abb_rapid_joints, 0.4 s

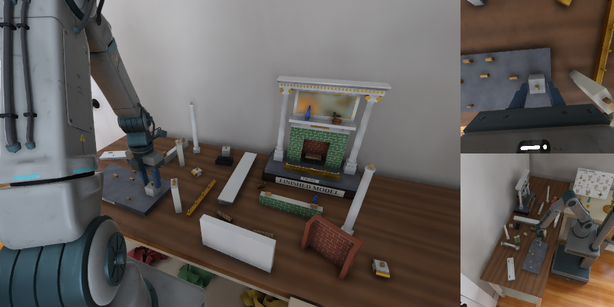R joints -31 28 -2 123 1 29 31, 420 208 63, 0 -1 -100, -3 -100 1, 42. Torso joints 528. Base. Camera -16 -258 525, 79 33 -52, 37 -93 -2
MoveAbsJ [-31.5,28.4,-1.5,122.8,0.7,28.8,31.3], vmax, fine, tool0;
g_MoveTo 41.5;
Set_torso [528.2];
Set_base [0.0,0.0,0.0];

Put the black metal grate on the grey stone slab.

MoveAbsJ [-24.9,29.0,-1.2,116.0,0.3,34.8,23.7], vmax, fine, tool0;
g_MoveTo 42.1;
